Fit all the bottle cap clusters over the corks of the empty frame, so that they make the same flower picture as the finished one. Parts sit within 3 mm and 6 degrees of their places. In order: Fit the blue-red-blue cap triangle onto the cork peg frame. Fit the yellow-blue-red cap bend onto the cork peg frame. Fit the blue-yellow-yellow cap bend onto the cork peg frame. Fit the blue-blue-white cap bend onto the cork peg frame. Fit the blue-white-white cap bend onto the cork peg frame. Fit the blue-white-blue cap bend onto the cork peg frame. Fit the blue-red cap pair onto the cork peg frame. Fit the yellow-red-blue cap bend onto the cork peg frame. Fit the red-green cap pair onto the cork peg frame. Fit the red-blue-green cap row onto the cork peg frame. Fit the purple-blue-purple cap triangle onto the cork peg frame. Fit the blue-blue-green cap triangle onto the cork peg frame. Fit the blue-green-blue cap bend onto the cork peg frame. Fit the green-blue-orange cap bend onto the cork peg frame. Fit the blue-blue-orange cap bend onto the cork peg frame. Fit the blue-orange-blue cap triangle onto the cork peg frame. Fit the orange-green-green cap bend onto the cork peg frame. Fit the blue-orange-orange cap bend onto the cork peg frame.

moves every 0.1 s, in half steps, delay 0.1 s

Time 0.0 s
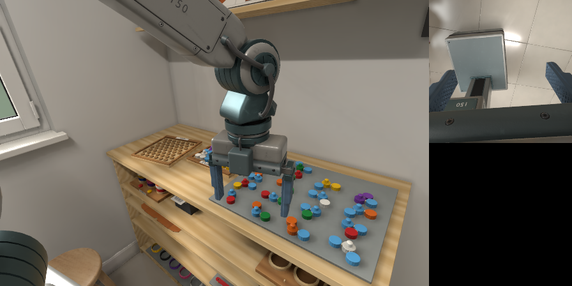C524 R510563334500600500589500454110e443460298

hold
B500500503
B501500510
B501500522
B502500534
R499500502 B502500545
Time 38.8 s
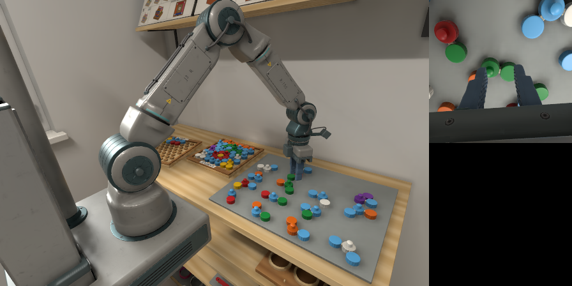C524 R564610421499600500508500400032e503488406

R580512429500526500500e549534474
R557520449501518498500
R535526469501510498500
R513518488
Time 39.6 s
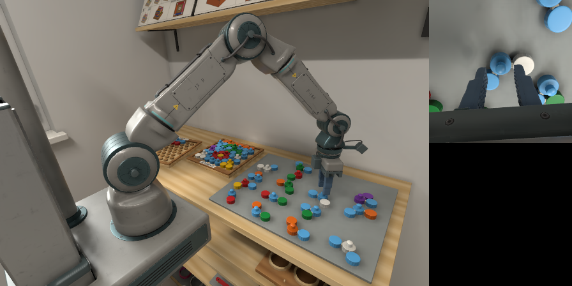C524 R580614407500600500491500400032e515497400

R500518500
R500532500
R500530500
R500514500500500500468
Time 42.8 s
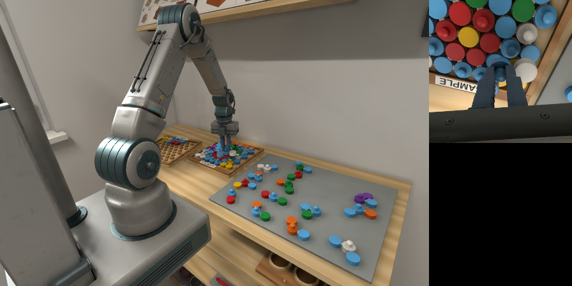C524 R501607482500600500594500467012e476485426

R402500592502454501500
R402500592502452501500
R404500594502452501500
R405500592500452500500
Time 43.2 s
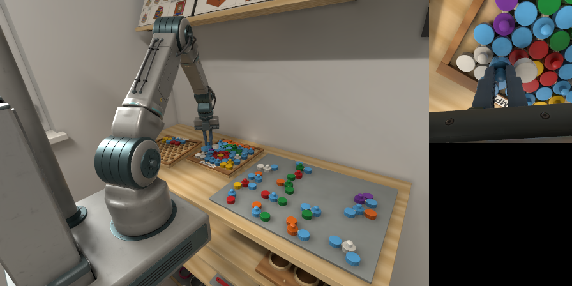C524 R481607501500600500600500500012e469491435

R404500594500454500500
R402500592502454501500
R405502592503454500500
R414504584503456500500
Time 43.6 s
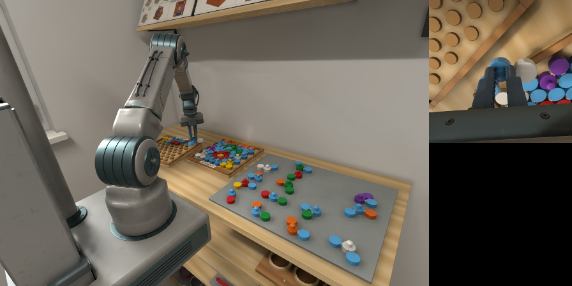C524 R461606519500600499594500533012e462502445

R426510574500464500500
R449516551500474500500
R468518531502484501500
R487512512
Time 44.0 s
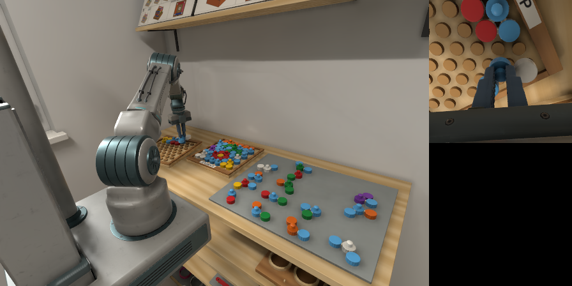C524 R446608534500600499583500556012e454515454

R497504503
hold
hold
R503514500
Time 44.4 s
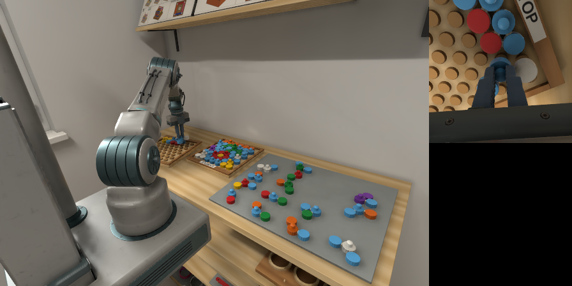C524 R444610536500600500581500559012e453518455

R503528500
R503536500
R502528501
R500522500
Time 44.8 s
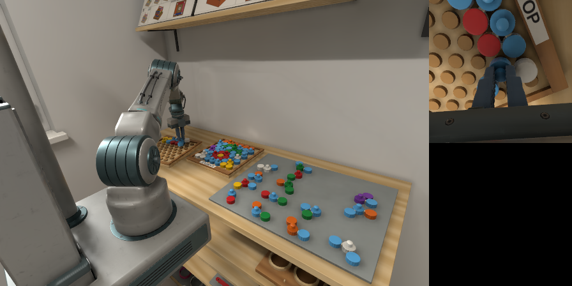C524 R444614536500600500581500558012e454520456

R500516500
R500508500
hold
hold
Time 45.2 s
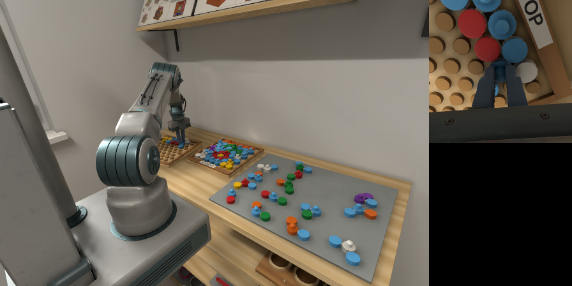C524 R444618536500600500581500558012e453522457

R500502500500498500510
R500502500500498500508
R500500500500500500500
hold
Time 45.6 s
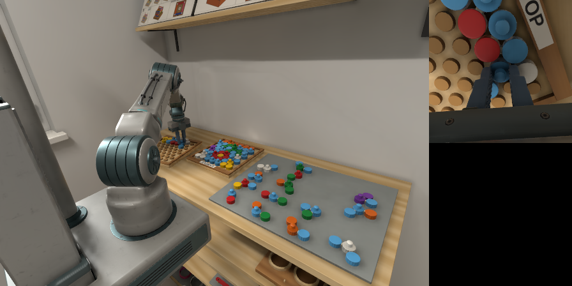C524 R444618536500600500581500559020e453522457

hold
hold
R501472498
R505448494
R527450478
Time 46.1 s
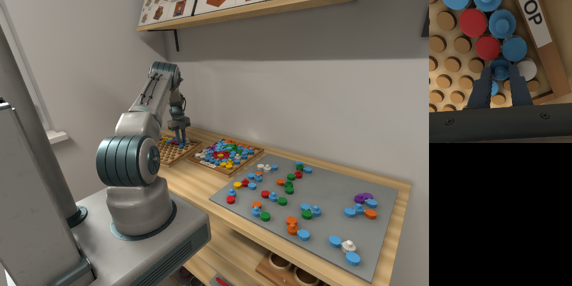C524 R445615536500600500581500559020e453521456

R553476456500500500512
R580494437
R594496425500502500500
R602498419
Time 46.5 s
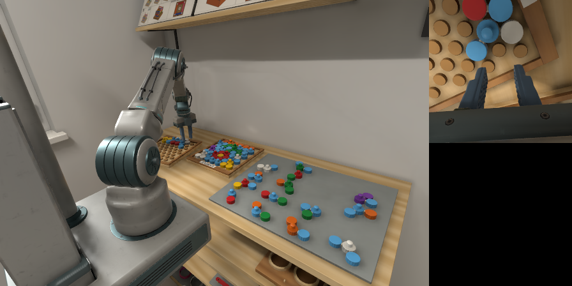C524 R456610526500600500581500559032e459510451

R602498419
R602500419500502500500
R602500419
R602500419498502499500
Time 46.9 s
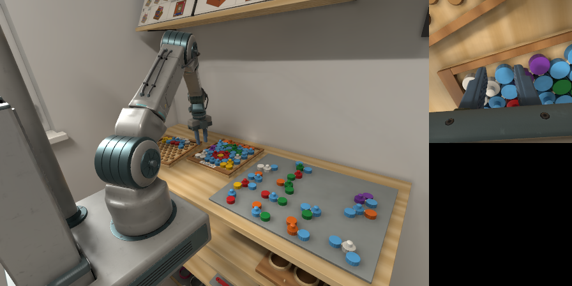C524 R477610510500600501582500557032e471500441

R602498419498502499500
R602498419
R603498420500502500500
R603500420
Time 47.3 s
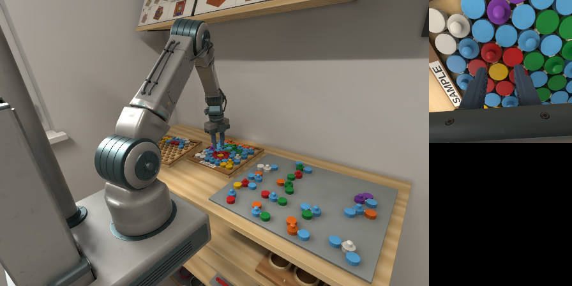C524 R498610494500600500583500556032e482493431

R602500419500502500500
R602500419500502500500
R603500420
R602500419500502500500
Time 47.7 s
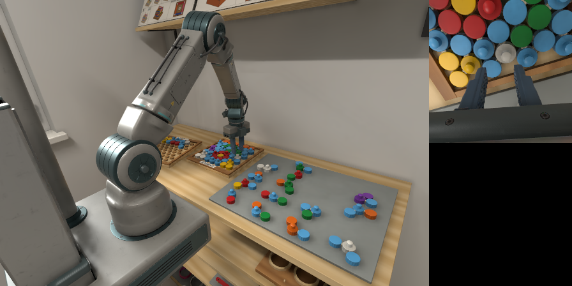C524 R518610478500600501583500555032e492490421

R600500420500504500500
R591504428
R579512439
R556522456
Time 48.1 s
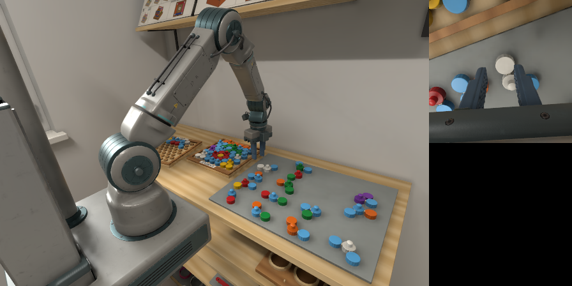C524 R538610463500600501584500554032e502490410

R533526473
R513520488
hold
hold
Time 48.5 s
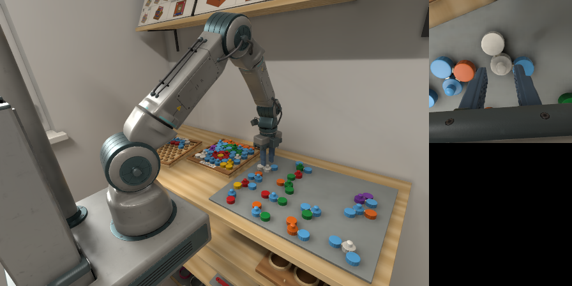C524 R544615458500600500584500554032e507494408

hold
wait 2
R502518501
R502532501
R503530500
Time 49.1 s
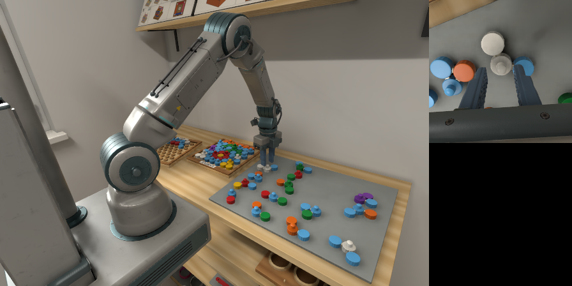C524 R544615458500600500584500554032e508494408

R500514500500500500467
R500504500
R500504500
hold
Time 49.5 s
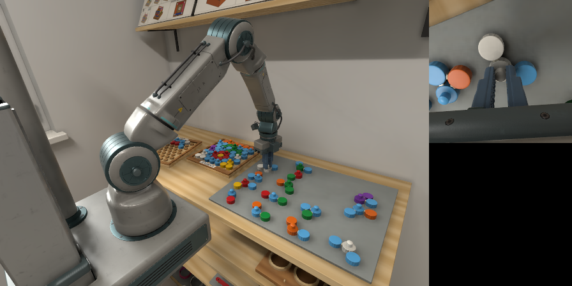C524 R544619458500600500584500554012e509497409

hold
R499474502500502500500
R492446506500506500500
R468432525500518500500
R438444547499534502500
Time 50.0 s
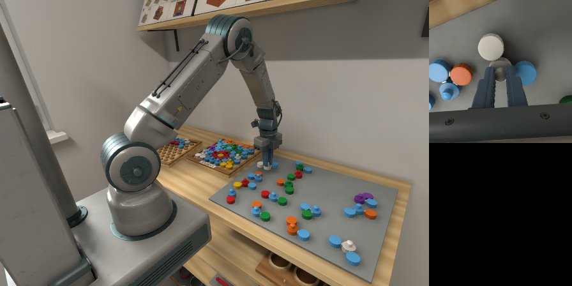C524 R544615458500600500585500552012e507494408

R414466569497548500500
R401482578497558500500
R394494583500562500500
R393498585500562500500
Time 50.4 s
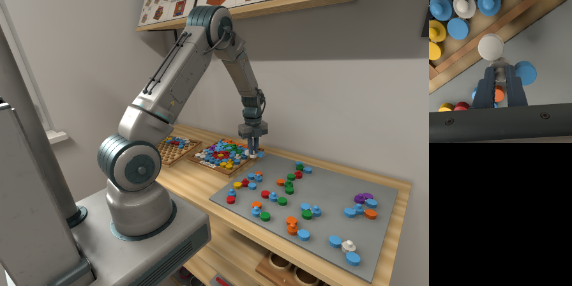C524 R529606470500600500597500524012e495488416

R394502583500562500500
R394502583499564502500
R396500584500564500500
R394500586500562500500
